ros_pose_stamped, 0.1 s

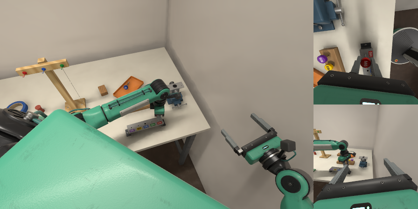R 505 -70 340, 60 78 -16, 79 -57 23, 110. L 537 269 92, -1 1 -100, -85 -52 0, 29. Camera 118 37 853, 51 29 -81, 50 -86 0
right_pose: {position: {x: 0.5051, y: -0.0698, z: 0.3403}, orientation: {x: -0.639, y: -0.411, z: -0.612, w: 0.217}}
right_gripper: {position: 0.1100}
left_pose: {position: {x: 0.5366, y: 0.2690, z: 0.0923}, orientation: {x: -0.872, y: 0.490, z: 0.004, w: 0.001}}
left_gripper: {position: 0.0289}

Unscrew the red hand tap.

right_pose: {position: {x: 0.5047, y: -0.0700, z: 0.3404}, orientation: {x: -0.639, y: -0.411, z: -0.613, w: 0.217}}
left_pose: {position: {x: 0.5365, y: 0.2687, z: 0.0942}, orientation: {x: -0.931, y: 0.364, z: 0.001, w: -0.002}}
left_gripper: {position: 0.0228}
